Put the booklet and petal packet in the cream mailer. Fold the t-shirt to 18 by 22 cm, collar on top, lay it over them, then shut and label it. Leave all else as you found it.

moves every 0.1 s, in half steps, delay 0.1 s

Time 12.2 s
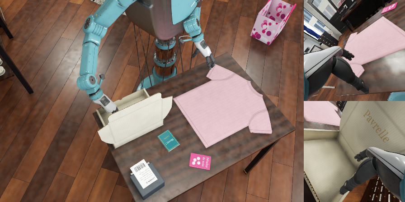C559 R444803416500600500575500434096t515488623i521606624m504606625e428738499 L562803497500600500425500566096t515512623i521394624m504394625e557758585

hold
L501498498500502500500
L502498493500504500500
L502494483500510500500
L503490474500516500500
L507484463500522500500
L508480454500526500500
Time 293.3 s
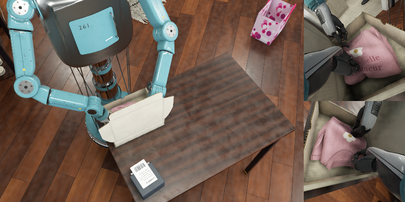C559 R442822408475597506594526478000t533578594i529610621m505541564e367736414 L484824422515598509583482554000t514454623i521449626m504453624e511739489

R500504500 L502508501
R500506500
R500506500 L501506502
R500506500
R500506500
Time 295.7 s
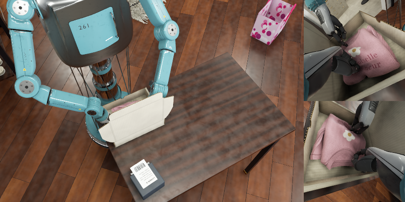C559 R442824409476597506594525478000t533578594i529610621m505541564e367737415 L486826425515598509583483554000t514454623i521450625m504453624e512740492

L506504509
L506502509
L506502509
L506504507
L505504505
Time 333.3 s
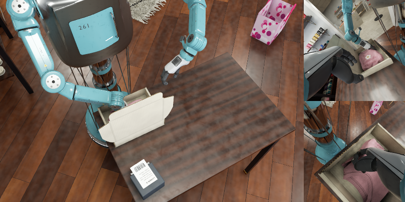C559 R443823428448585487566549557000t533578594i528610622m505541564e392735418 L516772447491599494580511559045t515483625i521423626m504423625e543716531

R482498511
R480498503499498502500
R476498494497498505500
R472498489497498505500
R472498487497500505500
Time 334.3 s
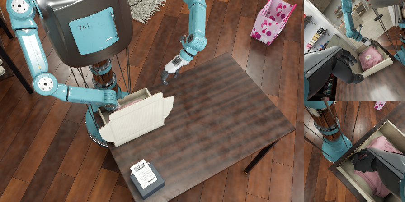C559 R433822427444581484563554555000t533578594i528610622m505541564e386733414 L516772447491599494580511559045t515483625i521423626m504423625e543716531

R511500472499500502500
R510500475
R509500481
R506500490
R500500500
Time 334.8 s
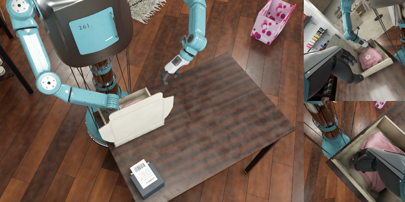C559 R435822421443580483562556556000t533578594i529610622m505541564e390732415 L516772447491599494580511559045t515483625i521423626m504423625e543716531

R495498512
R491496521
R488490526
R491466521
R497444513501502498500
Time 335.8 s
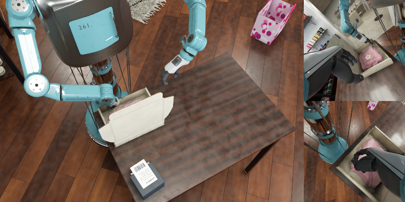C559 R434809426447584488571552547000t533578594i528610622m505541564e380728408 L516771447491599494580511559045t515483625i521423626m504423625e543716531

R506480498495524489500
R505482496497524488500
R505482495496526486500
R507484494494526487500
R509486494495524489500
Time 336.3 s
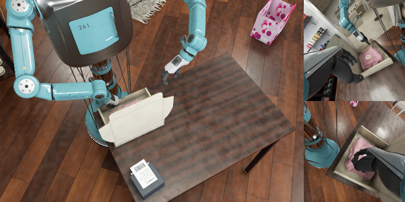C559 R436804426455589496585545527000t533578594i528610622m505541564e371727407 L516772447491599494580511559045t515483625i521423626m504423625e543716531

R510488491495524489500
R509490489494526487500
R509494487494526487500
R510494485497522488500
R509498487497518490500
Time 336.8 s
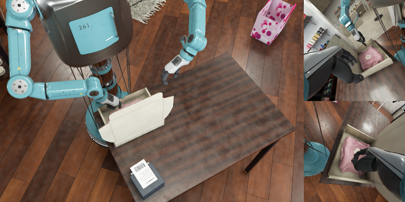C559 R439801423465594501593535504000t533578594i528610622m505541564e365727407 L516772447491599494580511559045t515483625i521423626m504423625e543716531

R508498490496516493500
R506500492496512495500
R505500495499506496500
hold
hold
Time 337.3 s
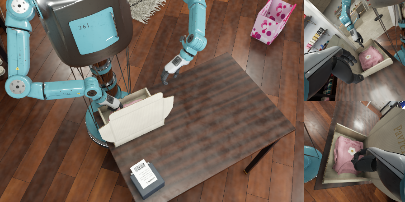C559 R441801421471596503595529491000t533578594i528610622m505541564e363729408 L516772447491599494580511559045t515483625i521423626m504423625e543716531

hold
Rt500498502m500499501
Rt499485516i498499501m500498513
Rt493454531i495497502m500510541
Rt489430529i494495503m499541557
Rt487427515i495495503m499565547
Rt488455502i497498501m499556523
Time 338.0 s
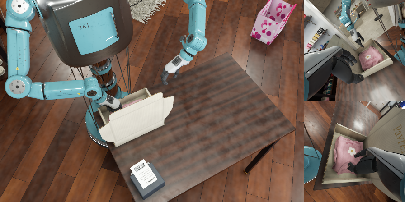C559 R441801421471596503595529491021t528541623i524608623m505547603e363729408 L516772447491599494580511559045t515483625i521423626m504423625e543716531

Rt492474496
Rt495487497m500512499
hold
hold
R497494497499498498500t499501500i500497501m500499500 L498498499
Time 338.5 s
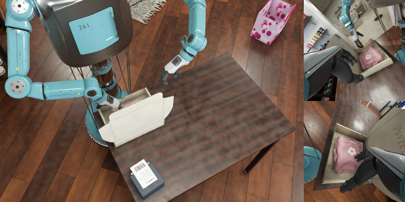C559 R441801421471596503595529491096t516489623i521606624m504605626e363729408 L516772447491599494580511559045t515483625i521423626m504423625e543716531

R492486494499496496500t500505501m500497500 L493492498499500498500t500501500i500499500m500499500
R486474487500492494500i500496501m500495500 L486484494496502495500
R481464482501488489500t500507502i500497501m500499500 L481478491496502493500t500502500i500498500m500498500
R477454477501484487500t500517502i500490502m500496500 L476474490495502491500
R477446477500482485500t500505500i500495500m500496500 L474472488495504491500t500502500i500498500m500498500
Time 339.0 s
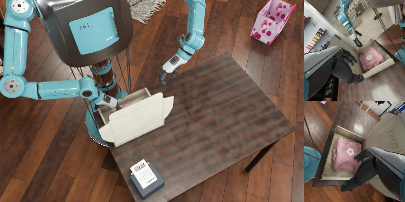C559 R439796418476597501597524497093t516494624i521602625m504602625e358725407 L514769445495600492581509558047t515484625i521422626m504422625e544715531

R479442477500480485500m500495500 L476472488495504491500t500502500i500498500
R481442476500480485500t500498499i500498499m500495500e459454486 L476472488496504493500t500502500i500498500m500498500
R484442479498480486500t500502499m500495500e464456489 L476470488496502493500t500502500i500498500e506490486
R487442481496482486500t499504500i500496500m500495500e467460492 L476472490495502491500t500502500i500498500m500498500
R489440482492482488500t499504500i500496500m500495500 L476474490495502491500
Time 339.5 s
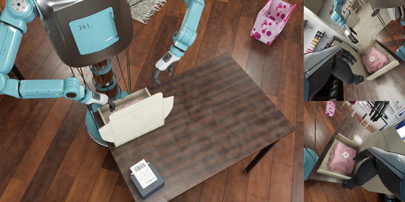C559 R434781412489599497598511514078t516501625i521594626m504595625e346714403 L507761442502599488583505556052t515487625i521420626m504419625e545714528

R489440482491482488500t500505500m500495500 L477476492496504493500
R491440484491480488500i500496500m500495500 L484482494496502495500t500501500i500499500
R493440483491480490500t500504500i500496500m500495500 L490488494
R494444487491484490500t500504500m500495500
R497452488494486491500t500504500i500496500m500495500 L499498498500502500500
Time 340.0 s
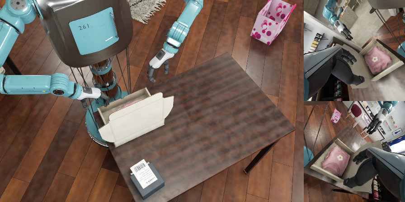C559 R432765407502599488595502531066t515507624i521588626m504588625e338705403 L503756440508599485584502554055t515488625i521418626m504418625e545713524

R498466492496490493500i500496500m500496500
R500478494497494497500i500496500 L500500500
R499490498498496499500t500505500m500498500
Rt500513499i500494499m500496499
Rt500499500i500499500m499500500
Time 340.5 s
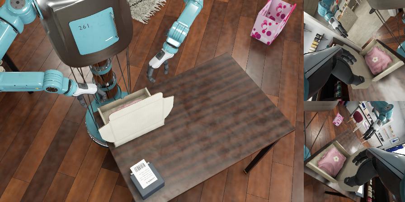C559 R432756405508598484592498539056t515512624i521583626m504583625e335702403 L503755440508598485584502554055t515488625i521418626m504418625e545713524

Rt500496500m500501500
hold
R499500498500498500500 L500498500499502498500
R499498496498496501500t500499500 L502498499499504498500
R498494492496492501500 L504496499499510496500
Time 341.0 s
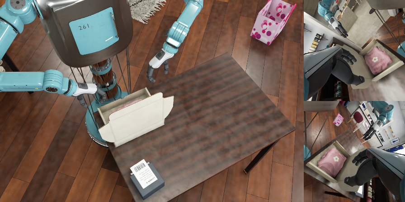C559 R432756405508598484592498539055t515512624i521582626m504582625e335702403 L503755440508598485585501553055t515488625i521418626m504418625e545713524

R497492490494486502500t500501500m500499500 L507494496498514494500i500501500
R498492486492480502500 L511492493498518492500
R502492483492478502500m499500500 L510494491497522490500t500499500
R505492480491476505500i500499500m500499500 L511494487497526490500m500501500
R507494479491474505500 L510496485497526490500m501500500
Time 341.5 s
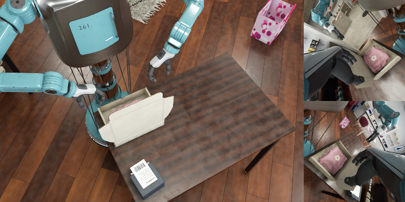C559 R431755402509598480586502552054t515512624i521582626m504582625e337700402 L505754438512598482591497541055t515488625i521419626m504418625e545712521

R509498479490474503500t500505500i500497500m500498500 L512498482497526490500t500496500i500503500m500502500
R510498476490476503500t500501500i500500499m500500501 L511498480497526490500t500500499i500501500m501500500
R512500476490476503500i500499500m500499500 L511498480497526490500t500496500i500503500m500502500
R514502475491474505500 L511502478497526490500t500501500i500499500m500501500
R519504472489474505500 L509504471497526490500
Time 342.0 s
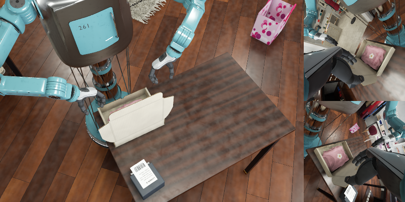C559 R434754396512596474571510569051t515514624i521580625m504581626e343700399 L508753433515596476598489518051t515486624i521420626m504419625e544712513

R527506470488476503500e544496486 L507508463497524488500i500499500
R533512468490476503500 L505512457495524489500m500499500
R533516470490476503500 L502518456497524490500
R532520475490478503500 L500522461497522490500
R528524480492482502500 L497526468498518492500
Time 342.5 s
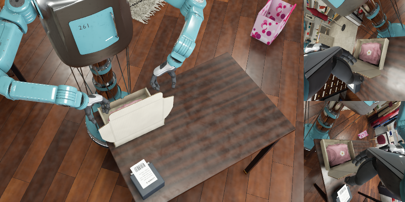C559 R441756388516594469553519583051t515514624i521580626m504580625e355701396 L510756423517594470598481495052t515487625i521420626m504420625e540713501

R522534488496490501500 L496534476497510497500
R515538496 L496538485499504498500
R510532499 L495532491
R506520498 L496520495
R502510499 L499510498
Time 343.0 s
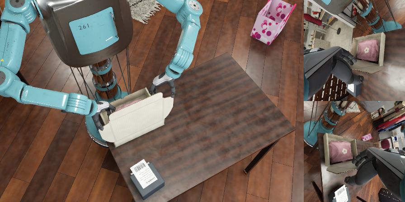C559 R446764385517593467545522586051t515514624i521580626m504580625e363704396 L509764417517593467597477487052t515487625i521420626m504419625e536716495

L500504500
hold
hold
R500504500 L500504500
R500512500 L500510500
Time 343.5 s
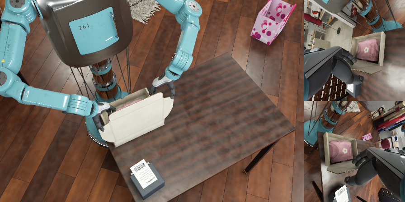C559 R447766385517593467546522586051t515514624i521580626m504580625e363705396 L509765417517593467597477487052t515487625i521420626m504419625e536716495

R502522499 L500522500498500501500
R502530499498500501500 L499530498
R500534500 L501534498
R501532502 L500534500500498500500
R501520502501506498500 L498522501499494502500
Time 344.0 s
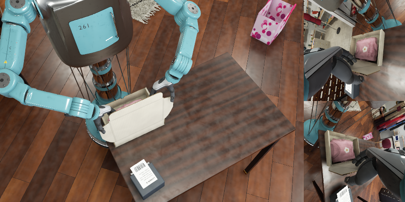C559 R447772385517593467546523586051t515514624i521580626m504580625e364708397 L509772417517593467597477487052t515487625i521420626m504419625e535719495

R501506502503512495500 L498506501497488505500
R501500504503516495500e485496500 L498498501495484505500
R501498504502516493500 L496498501495484505500
R501498504502518493500 L496498501498482507500
R501498504502518493500i500501500m500501500 L495498504498482507500
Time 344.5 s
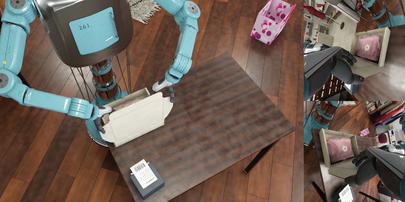C559 R447774386517593466556519581051t515513624i521580626m504580625e362709398 L508774417517592466598481500052t515487625i521420626m504419625e535721499

R500498506504518493500 L495498505496482507500
R498496509504518493500t501499500m499501500 L495498505496482507500t501500500i500499500
R498496509502518493500 L493498506496482507500m499500500
R500498506502518493500i500501500 L493498504495482505500t502500500
R502498508504518493500 L495498504495482505500e507500519
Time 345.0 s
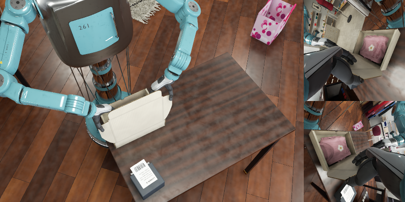C559 R447773388517593466569513571054t514512624i521581626m505582625e357710399 L507773418517593466598488516054t513488624i521419626m505419625e536723504

R502498508504518493500t503500500i500501500m498501500 L494498502496482507500t503500500i500499500m498499500
R502498508502518493500 L492496502496480507500
R502498508502520493500i500501500 L492498502496480507500t504499500i500499500m498498500
R504498507502520493500t504501501m498502500 L492498500496482507500t505499500
R504498507502518493500t505502501 L492498500496482507500i500499500
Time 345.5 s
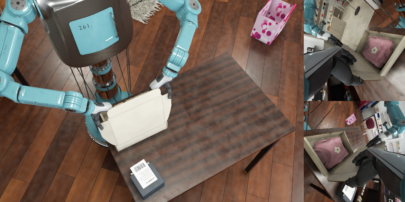C559 R447773389517593467580507559057t513510624i521582626m504581625e353711400 L505773419517593467595494531056t513490624i521418626m505419625e537723508

R504498505502514493500 L492498500495484505500t506498501m498497500
R504498505502512493500t506503501m498503501 L492498500497488503500
R505498503501508496500t506504500m498503500 L494498500497492503500
R503498503499506498500 L496500499499494502500t505497500m498496500
R502500501499504498500t502503500i500498500m500499500 Lt505496500
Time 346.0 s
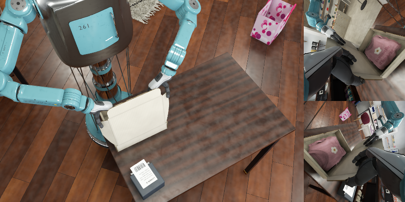C559 R448773391517593467586503551057t515510625i521582626m504582625e351712401 L504773419517593467591498541058t515491625i521418626m504418625e537724511

Rt501507500i500495500m500497500
Rt501508500i500494500m500497500
Rt501506500i500497500m500498500 Lm498496501
Rt501502500i500501500m500499500 Lt505497500
Rt501501500i500503500 L498500499498498501500
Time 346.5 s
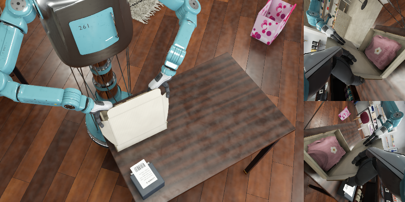C559 R448773391517593467586502550052t514511624i521577626m504581625e351712401 L504773419517593467591498541057t515490624i521418626m504418625e537725511

R502500501500502500500t501500500m499500500
R502500501499504498500i500503500m499501500 L498500501498496501500
R501502504499504498500i500503500m499502500 L496502501496494501500
R501502504499506498500i500503500m500503500 L496502499496494501500
R503502503499508496500 L496502499497492503500i500499500m498496500
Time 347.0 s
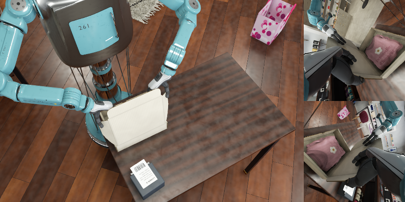C559 R448773391517593466587501549057t513508624i521581626m505580625e350712401 L503773420518592466590499543056t515489624i521418626m504417625e537725512

R503502503499508496500t503502500m499504500 L496502499497492503500m498495500
R504502505499508496500t504502500i500501499m499505500 L496502499496492501500t505499500
R504502505499508496500t504503500 L494502500494490502500
R504500505501508496500t505503501i500501500m499505501 L494500500495490504500i500499500m498495501
R506500507501508496500m498505501 L491500498497492503500t505499500m498495501
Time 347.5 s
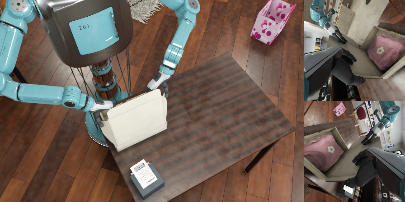C559 R448773392518592465590499543059t513508624i521583625m505582625e349714402 L502773420518592465587501549058t515490624i521417626m504417625e537726514

R506502507499508496500t506503501i500501501 L491500498497492503500t505500501m498494501
R506502509499508496500m498505500 L489500499497492503500
R506500509499508496500i500501500 L489500499494490502500i500499500m499494500
R509502510498508494500 L487502499494490502500t504498500
R509502510498508494500t505502500i500501500m499505500 L485502500497492503500t504499500i500498500m499494500
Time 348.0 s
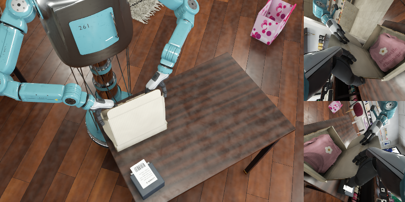C559 R449773393518591464593496537062t514508625i521585626m504585625e349716403 L501773419519591463584505554062t515492625i522416626m504414626e536728515

R511502511499508496500i500501500 L485502498496494501500m499495500
R514502513499506496500t505502500i500502500m499505500 L482502496496494501500i500501500m499496500
R514502515497504497500 L478502496496496501500t502498500i500501500m500499500
R516502514t506503500m499505500 L478502496496498501500t500497500m501501500
R516502512499502498500 L482502495t500492500i499503500m501503500
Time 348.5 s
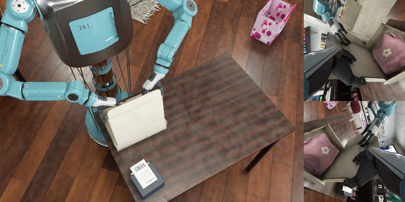C559 R452774396520590461594494533067t515505624i521587626m504588625e349720405 L497774419520590461581507558068t516496624i522415626m504412625e534730516

R513502511t505505500 L486502495t500486500i499506500m500504500
R511502509t502505500m500502500 L489502497t500496500i500497500m500501500
R508502506500500500500t500509500i500497500m500498500 L491502496t500497500m500499500
Rt500514500i500493500m501495500
Rt500519500i500491500m500493500
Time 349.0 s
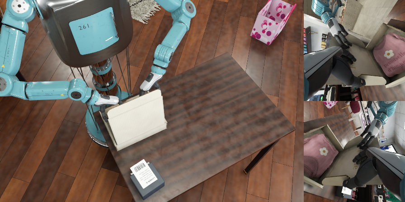C559 R454774397520590461594493532070t516503624i521586626m504590625e352722406 L494774418520590461581508558066t514496624i521415626m504414625e533732515

Rt500502500i500503499m500499500 L498500501t501495501
Ri500506500 Lt502494501
Rt501496500i500507500 Lt502493501
Lt502492500
Rt502502501
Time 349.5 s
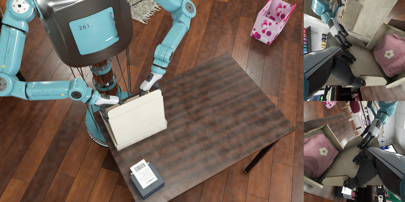C559 R455774398520590461594493532068t514503624i521587626m504587625e352722406 L494774418520590461581508558069t514497624i521413626m504413625e533732515

Rt502504501 Lt503491500
Rt502505501
Rt502507500
Rt503507500 Lt502492500
Rt503508500
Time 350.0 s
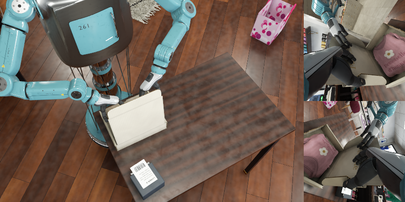C559 R455774398520590461594493532069t514503624i521587626m504587625e352722406 L494774418520590461581508558066t515495624i521413626m504413625e533732515

Rt503508500 Lt502492500
Rt502508500
Rt502508500
hold
Rt502508501
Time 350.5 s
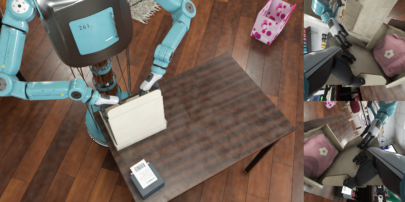C559 R454774397520590461594493532066t515505624i521587626m504587625e352722406 L494774418520590461581508558065t515494624i521413626m504413625e533732515

hold
hold
hold
hold
R502502501t501506500 L496502499
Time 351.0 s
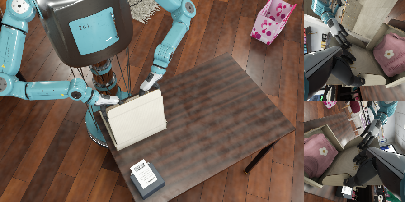C559 R454774398520590461594493532065t516507625i521587626m504587625e352722406 L494774418520590461581508558065t515493624i521413626m504413625e533732515

R505502503i500501500 L495502497499502498500t502494501i500499500m500499500
R507502504500498500500t501505500 L493502496
R509502504t501505500m500501500 L491500496t502495501
R510502506499496502500i500501500 L488502495502502499500i500499500m500499500
R512502505t501505500i500501500m500502500 L488502493502504499500t502495500m500499500
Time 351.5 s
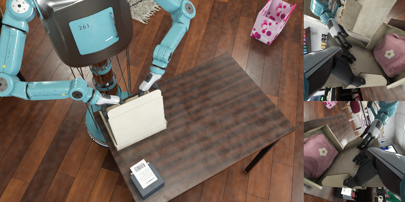C559 R456774398520590461594493533067t515506625i521588626m504588625e353722406 L493774417520589460581507558067t515495625i521412626m504412625e532732514

R512502505501496502500m500501500 L488502493502504499500
R512500505500496500500t502505500i500501500m500501500 L488502495501504498500i500499500m500499500
R512500505498496501500t502505500e513494494 L488502495501506498500m500499500
R512502505499496502500i500501500m500501500 L490502494t501496500i500499500m500499500
R511502503499494502500t501504500 L490500494500504500500m500499500
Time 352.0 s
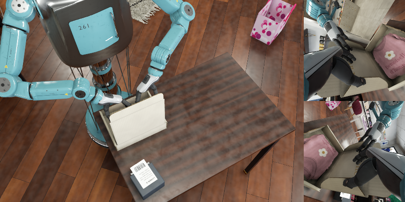C559 R458774399520590460593495536069t516505624i521589626m504589625e355722405 L491774416520590461584505555068t516494625i521411626m504411625e531732511

R509500504t501504500i500501500 L493500496501506498500t500497500i500499500m500499500
R507500504501496502500 L493502496501506498500t500497500
R507502502499494502500 L495502495501504498500
R504502501t499499500 L497502497501504498500t499501500
R505500503501496502500t499496500m500502500 L495500497t499504500
